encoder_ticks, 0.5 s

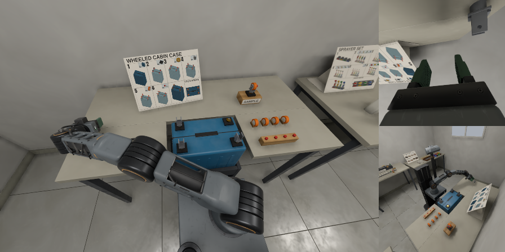R joints -67 61 49 -66 56 -87, 469 586 105, 86 9 -50, -11 99 -1, 53. Torso joints 389. Base. Head -5 52. Camera 15 160 609, 61 -6 -79, -9 -100 0
1291,2738,2601,1292,2680,1063,53,389,0,0,2048,1988,2640

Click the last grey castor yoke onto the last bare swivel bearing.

1303,2878,2394,1254,2471,933,53,389,0,0,2048,1987,2640
